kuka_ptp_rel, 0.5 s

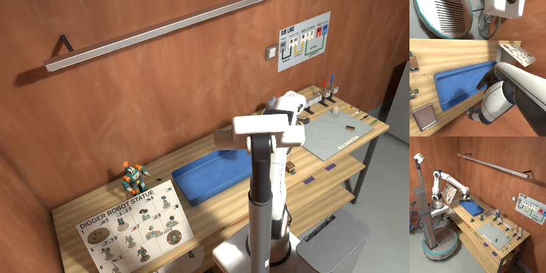R joints 56 5 115 17 78 135, 458 -327 272, 75 -21 -63, -20 83 -52, 40, tips 21 24 177, 21 109 178, 9 62 106, -14 57 93, -30 55 85. Torso joints 557. Base. Camera -351 433 1251, 66 -37 -65, -58 -81 -12

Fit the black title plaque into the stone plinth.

PTP_REL {A1 16.97, A2 7.08, A3 -1.43, A4 19.54, A5 -6.51, A6 12.42}
GRIP(39.9)
